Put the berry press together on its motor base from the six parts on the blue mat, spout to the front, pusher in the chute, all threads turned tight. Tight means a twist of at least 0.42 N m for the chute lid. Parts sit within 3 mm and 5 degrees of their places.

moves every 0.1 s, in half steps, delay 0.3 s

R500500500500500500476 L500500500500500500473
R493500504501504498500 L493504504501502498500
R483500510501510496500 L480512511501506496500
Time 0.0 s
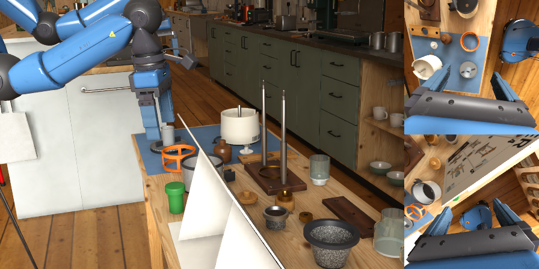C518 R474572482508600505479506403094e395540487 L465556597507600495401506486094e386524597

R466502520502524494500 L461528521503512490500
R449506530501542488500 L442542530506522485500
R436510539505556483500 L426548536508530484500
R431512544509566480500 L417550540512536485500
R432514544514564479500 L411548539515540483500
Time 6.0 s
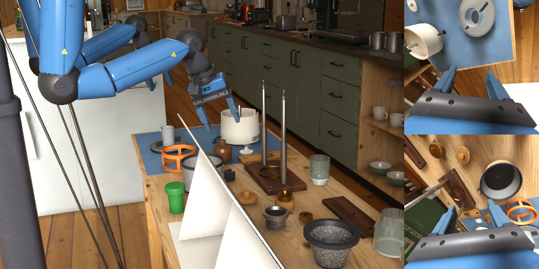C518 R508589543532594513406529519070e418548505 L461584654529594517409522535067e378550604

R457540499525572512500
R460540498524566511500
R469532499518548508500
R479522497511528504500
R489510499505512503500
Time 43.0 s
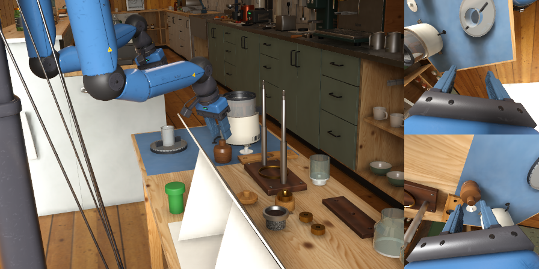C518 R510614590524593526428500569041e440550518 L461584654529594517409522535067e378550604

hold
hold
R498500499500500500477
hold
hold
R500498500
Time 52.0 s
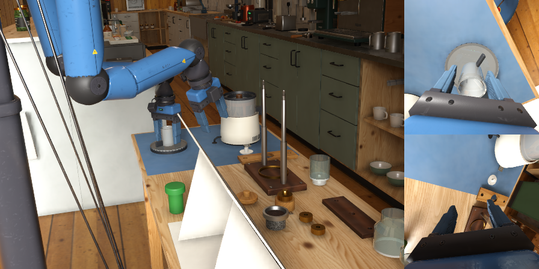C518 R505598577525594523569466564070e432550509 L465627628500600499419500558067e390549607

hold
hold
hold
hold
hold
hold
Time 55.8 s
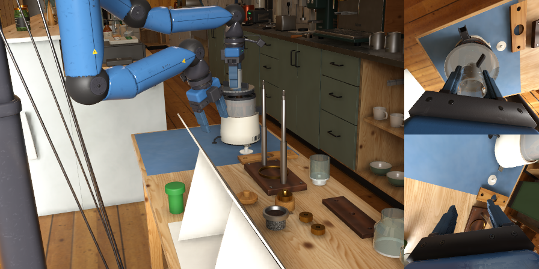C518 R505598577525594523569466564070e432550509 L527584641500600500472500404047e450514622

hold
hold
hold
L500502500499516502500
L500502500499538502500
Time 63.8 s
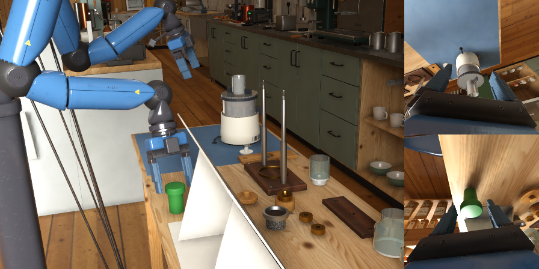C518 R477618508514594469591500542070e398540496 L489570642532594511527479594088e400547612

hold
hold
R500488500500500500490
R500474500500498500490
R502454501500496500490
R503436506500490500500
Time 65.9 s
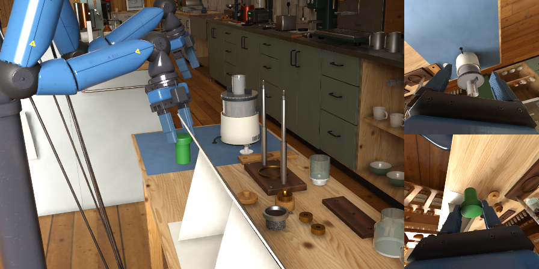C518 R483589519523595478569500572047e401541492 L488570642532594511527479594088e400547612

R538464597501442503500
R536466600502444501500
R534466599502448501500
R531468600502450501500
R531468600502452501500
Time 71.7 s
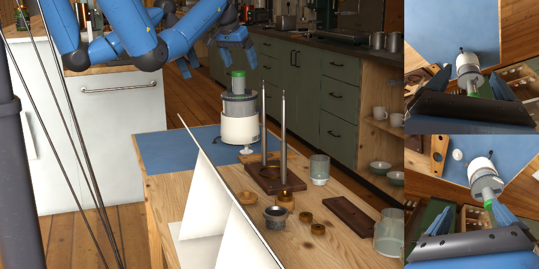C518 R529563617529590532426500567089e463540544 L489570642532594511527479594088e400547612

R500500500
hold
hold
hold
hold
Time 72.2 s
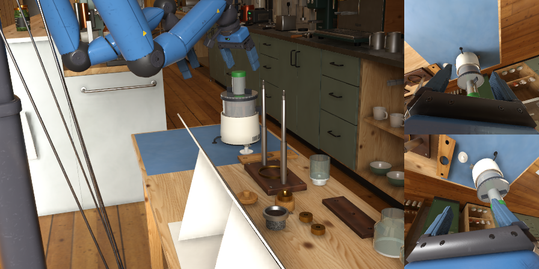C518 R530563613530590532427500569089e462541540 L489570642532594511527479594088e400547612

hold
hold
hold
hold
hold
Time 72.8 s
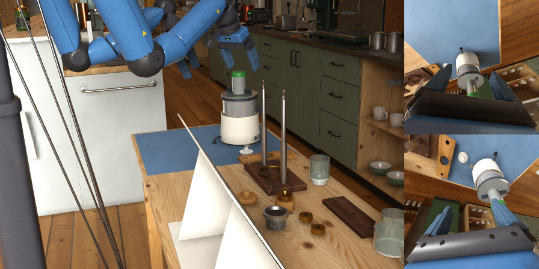C518 R530563613530590531427500569089e462541540 L489570642532594511527479594088e400547612

done
